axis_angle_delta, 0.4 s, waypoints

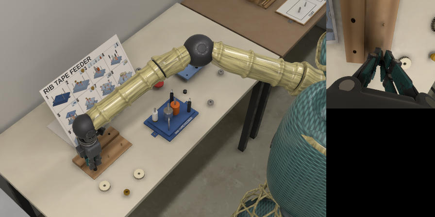R 791 330 64, 0 0 -100, -92 40 0, 11. Base. Camera 154 985 1486, 28 -56 -78, -89 -46 0

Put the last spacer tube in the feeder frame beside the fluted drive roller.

position: -0.5 -0.7 3.1; rotation: 0.23 -0.90 0.36 0.2; gripper: 0.0
base: 0.0 0.0 0.0
